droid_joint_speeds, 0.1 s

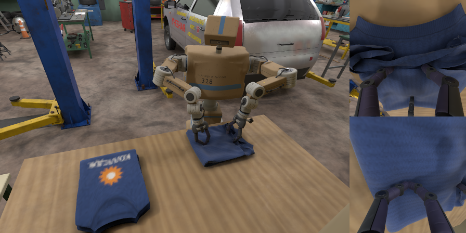R joints 102 18 -108 83 -58 12 54, 478 -104 801, 10 30 -95, -26 93 26, 0, tips 0 -4 145, 0 5 147. L joints 103 13 -105 93 -62 7 7, 422 62 806, 7 -25 -97, 96 27 0, 61, tips 0 39 146, 0 -39 147. Torso joints 388. Base. Camera 1287 -285 1574, -81 1 -59, 0 100 2

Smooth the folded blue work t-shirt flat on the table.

[0.00, 0.00, 0.00, 0.00, 0.00, 0.00, 0.00, 1.00, 0.000, 0.000, 0.000, 0.000, 0.000, 0.000, -0.01, 0.17, -0.01, 0.16, 0.00, -0.04, -0.03, 0.51, 0.000, 0.000, 0.000, 0.000, 0.000, 0.000, 0.000, 0.000, 0.000, 0.00]
